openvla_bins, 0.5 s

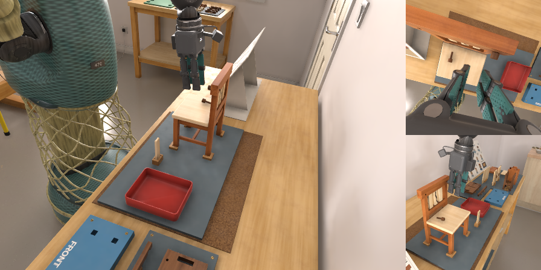R -26 -156 775, 5 81 59, -33 57 -75, 26. Camera 612, 8 -79 -61

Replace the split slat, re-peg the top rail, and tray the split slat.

126 131 111 125 131 123 60
